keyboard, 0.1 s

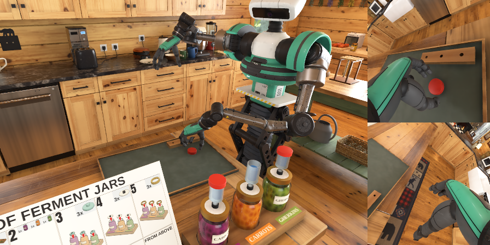R -70 276 1127, 0 100 1, -89 0 -46, 96, tips 15 -12 123, 21 106 124, 4 106 125, -13 107 122, -28 104 102. L 45 580 907, 0 100 1, 91 0 -42, 56, tips 15 -11 124, 24 -82 125, 6 -82 125, -10 -40 66, -21 -39 60. Base. Camera 1547, 0 46 89, 100 -1 0

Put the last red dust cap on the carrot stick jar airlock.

L> f8 x7 thumb 0 -5 0 index 0 5 0 middle 0 5 0
